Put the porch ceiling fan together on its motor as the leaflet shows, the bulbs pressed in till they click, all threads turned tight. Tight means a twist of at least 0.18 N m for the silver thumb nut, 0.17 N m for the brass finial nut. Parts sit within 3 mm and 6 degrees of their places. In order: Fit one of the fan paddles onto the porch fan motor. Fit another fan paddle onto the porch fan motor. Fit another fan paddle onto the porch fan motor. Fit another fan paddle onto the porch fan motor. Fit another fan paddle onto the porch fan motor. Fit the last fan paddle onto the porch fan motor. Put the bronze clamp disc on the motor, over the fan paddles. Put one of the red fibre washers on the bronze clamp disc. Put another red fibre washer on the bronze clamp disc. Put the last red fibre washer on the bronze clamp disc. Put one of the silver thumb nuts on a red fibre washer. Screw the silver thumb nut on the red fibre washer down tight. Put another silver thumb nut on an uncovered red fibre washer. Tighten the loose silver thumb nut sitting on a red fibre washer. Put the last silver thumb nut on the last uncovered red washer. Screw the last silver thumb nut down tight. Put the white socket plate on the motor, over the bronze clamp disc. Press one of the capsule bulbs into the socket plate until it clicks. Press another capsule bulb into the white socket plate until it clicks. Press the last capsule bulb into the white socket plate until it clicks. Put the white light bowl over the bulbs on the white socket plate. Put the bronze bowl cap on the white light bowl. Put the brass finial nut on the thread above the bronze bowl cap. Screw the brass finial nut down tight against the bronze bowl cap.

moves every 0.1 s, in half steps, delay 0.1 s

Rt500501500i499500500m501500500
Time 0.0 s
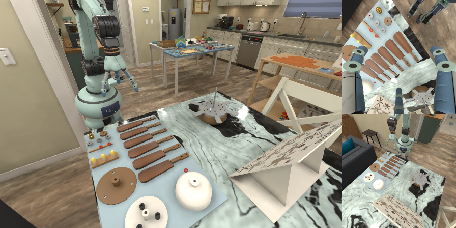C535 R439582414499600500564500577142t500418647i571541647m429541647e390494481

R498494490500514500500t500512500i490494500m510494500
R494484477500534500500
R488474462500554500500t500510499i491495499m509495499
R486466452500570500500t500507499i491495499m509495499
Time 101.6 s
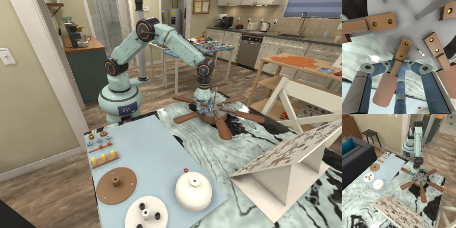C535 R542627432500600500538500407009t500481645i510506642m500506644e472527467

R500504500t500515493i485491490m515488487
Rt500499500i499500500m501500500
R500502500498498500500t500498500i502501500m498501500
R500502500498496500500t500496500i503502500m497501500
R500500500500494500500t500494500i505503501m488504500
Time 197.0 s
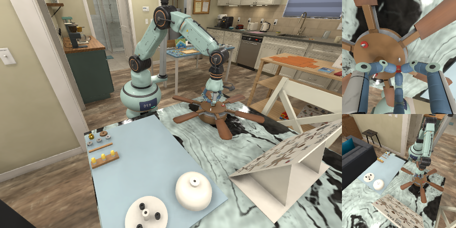C535 R556617434499600500409500457012t500485632i512506632m488506632e494515480

R500500500t500502499m504498498
hold
R500500500
R500506498
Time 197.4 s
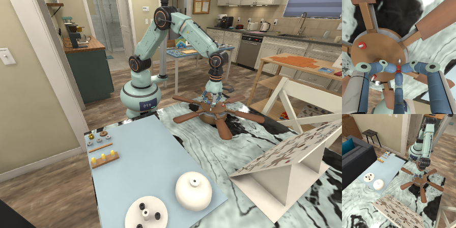C535 R556618434500600500409500457012t500485632i512506632m488506632e494515480

R500514498
R498522499
R498524499
R500518498
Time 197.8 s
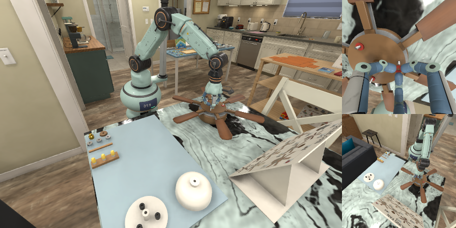C535 R556621434500600500409500457012t500485632i512506632m488506632e495516479

R500512500
R500510500
R500512500
R500512500
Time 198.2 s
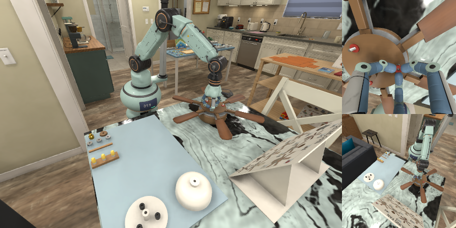C535 R556624434500600500409500457012t500485632i512506632m488506632e496518478

R500512500
R500512500
R500508500
R500504500
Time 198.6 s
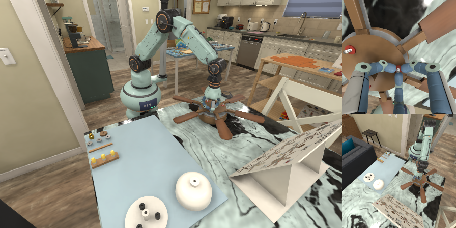C535 R556627434500600500410500457012t500485632i512506632m488506632e497519477

hold
hold
Rt500502499i497499499m503499498
Rt500501500i499500500m501500500
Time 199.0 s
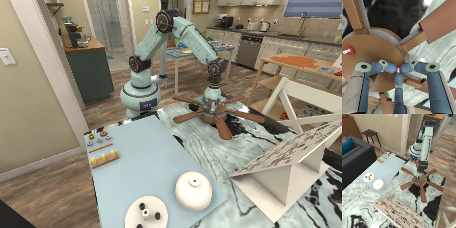C535 R556628434500600500409500457012t500485632i512506632m488506632e497519477

Rt500499500i501501500m499501500
Rt500496500i503502500m497502500
hold
Ri504502500m496502500
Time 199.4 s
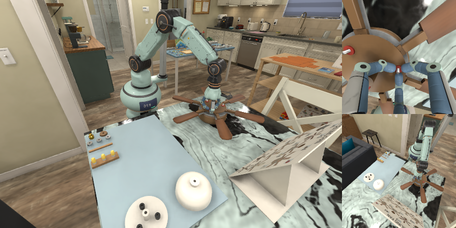C535 R556628434500600500410500457016t500483632i513507632m487507632e497519477

hold
Ri502501500
hold
hold
R500490500
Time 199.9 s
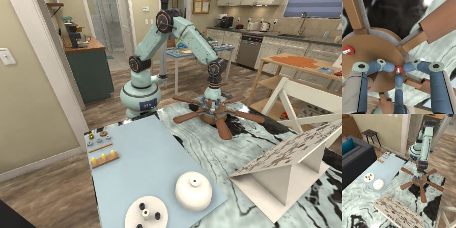C535 R556628434500600500410500457022t500481632i517509632m484509632e497519477

R500476500
R500456500
R500436500
R500422502
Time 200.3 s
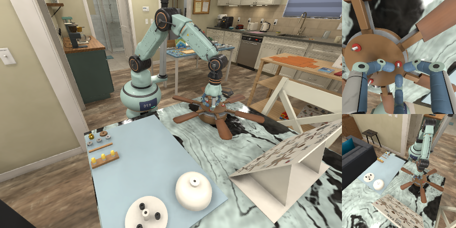C535 R556620434500600500409500457022t500481632i517509632m484509632e495517478

R500418502
R500416500
R500416498
R498430500
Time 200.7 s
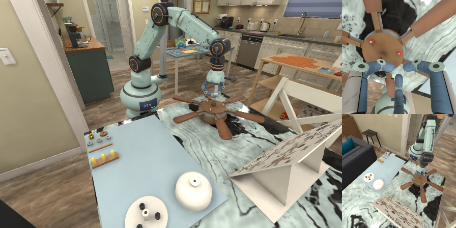C535 R556602434500600500409500457022t500481632i517509632m484509632e491511482

R500448500
R502472500
R500492500
hold
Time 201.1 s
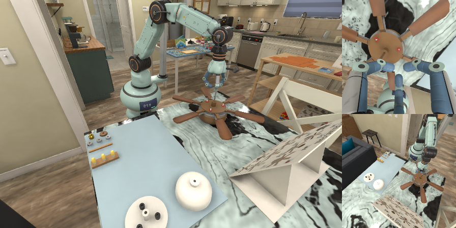C535 R556593434500600500409500458022t500481632i517509632m484509632e489509484

hold
Rt500498503i502502503m498502503
Rt500485511i513508511m486508511
Rt500464517i533520517m466520517
Rt500446512i547527512m453527512
Rt500455504i542524503m459524503
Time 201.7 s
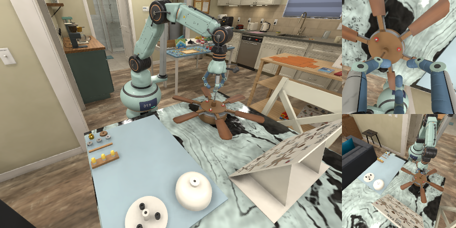C535 R556593434500600500409500458052t500465644i529517644m470517644e489509484

Rt500472497
Rt500489497
hold
hold
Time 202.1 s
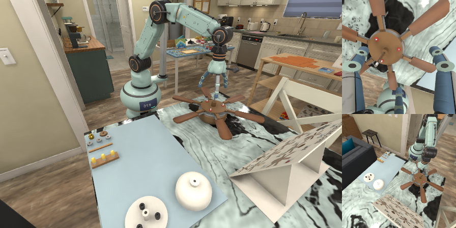C535 R556593434500600500409500458142t500419647i570540647m430540647e489509484

R489478497500498500500t500512501i490494500m510494500
R469456491500494500500t500514500
R433456482500490500500i491495499m509495499
R400466474500488500500t500506499i492495499m508495499
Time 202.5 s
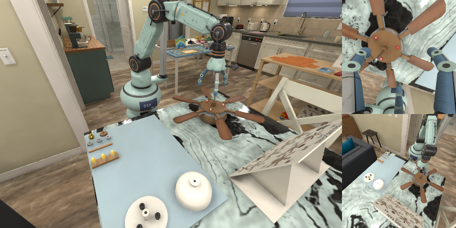C535 R553588433500600500410500456128t500428648i563536648m438536648e486507485

R385474471500486500500t500505500i491495500m509495500
R385476470500484500500t500505500i490494500m510494500
R383478470500484502500t500506500i490494500m510494500
R381480469499486502500t500507500i490495500m510494500
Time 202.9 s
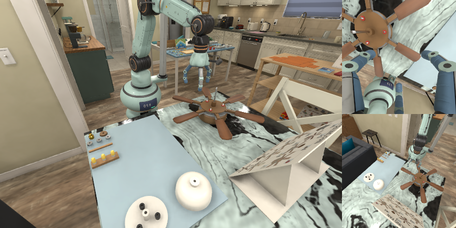C535 R529582427501600500416501446107t500436647i553530647m448530647e472500489

R382480468499486502500t500508500i490494500m510494500
R383480470500484502500t500508500i490494500m510494500
R381478469500484502500t500508500i490494500m510494500
R381478469499484502500t500508500i489494500m511494500
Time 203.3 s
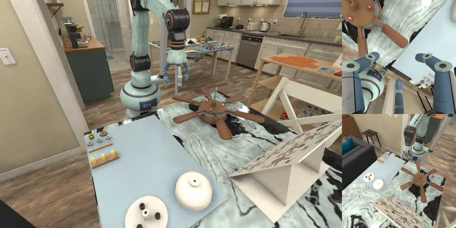C535 R503577421501600500422501437083t500445647i541523647m459523647e461495494

R382480468499484502500t500508500i489494500m511494500
R381480469500486502500t500511500i489494500m511494500
R382480468501486504500t500512500i490494500m510495500
R381480469499484504500t500512500i495497500m505497500
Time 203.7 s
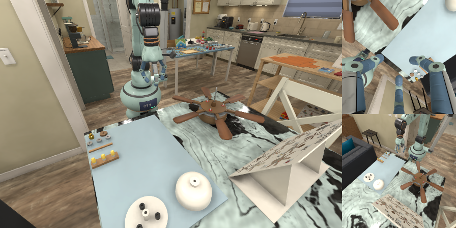C535 R477572414501600500430501428057t500456647i529516647m472516647e455494496

R381480469499484502500t500513500i496498500m504498500
R381480469499484502500t500504499i498499499m502498499
R382480468500486502500t500508497i488493495m512493495
R382480466500486502500t500505500i499500500m501500500
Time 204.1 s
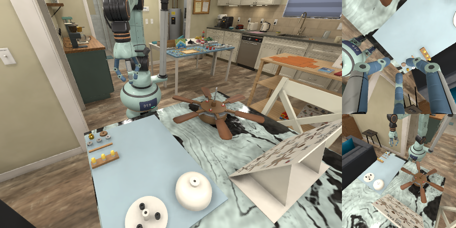C535 R451568408501600500439500420038t500470647i523513647m478513647e451494494

R381482469499484502500t500508498i492495497m508495497
R379480469499484502500t500515495i484491492m515491492
R381480469501484504500t500500501i504502502m495502502
R385482470501486504500i509505504
